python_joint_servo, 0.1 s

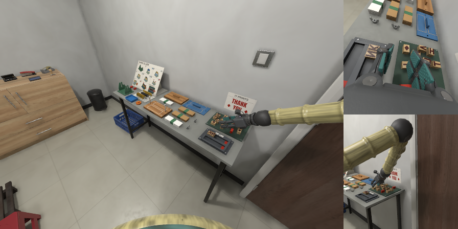R joints 140 56 9 110 23 -12 75, 758 -376 83, 57 54 -62, 69 -72 0, 45. Torso joints 567. Base. Camera 136 -4 641, 79 -2 -61, -2 -100 0
arm.servo_j([2.452, 0.975, 0.149, 1.927, 0.394, -0.202, 1.304])
arm.gripper.move(0.045)
torso.move(0.567)
base.move(0.000, 0.000, 0.000)

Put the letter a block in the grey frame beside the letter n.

arm.servo_j([2.443, 0.963, 0.122, 1.838, 0.419, -0.255, 1.302])
